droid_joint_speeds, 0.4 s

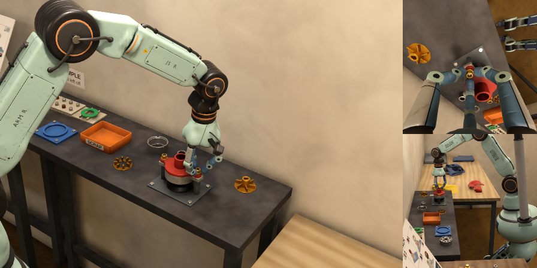R joints 15 21 93 5 58 -150, 477 -114 89, -2 4 -100, -67 74 4, 18, tips 0 -17 146, 15 8 146, -15 8 146. Torso joints 232. Base. Camera -273 -872 855, 60 60 -53, 73 -68 5

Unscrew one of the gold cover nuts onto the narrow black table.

[0.00, -0.02, -0.05, -0.01, 0.09, 1.18, 0.86, 0.000, 0.000, 0.000, 0.003, 0.002, 0.002, 0.000, 0.000, 0.000, 0.000, 0.000, 0.000, 0.000]
